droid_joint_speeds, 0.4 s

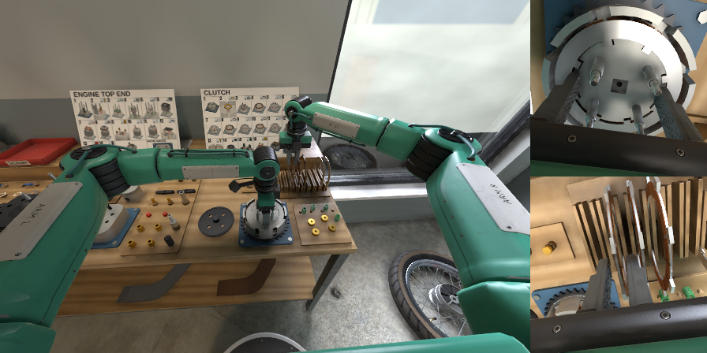R joints 93 27 -90 74 -88 92 49, 708 -154 128, 0 0 -100, -2 -100 0, 17. L joints 90 15 -95 100 88 -85 -5, 521 -33 57, 1 0 -100, 100 0 1, 81. Torso joints 553. Base. Camera 141 -6 545, 75 -5 -65, -7 -100 0

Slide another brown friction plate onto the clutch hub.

[0.01, 0.00, 0.00, 0.00, 0.01, 0.01, 0.00, 1.00, 0.03, 0.00, -0.03, 0.00, 0.03, 0.03, 0.00, 0.36, 0.002, 0.000, 0.000, 0.000]
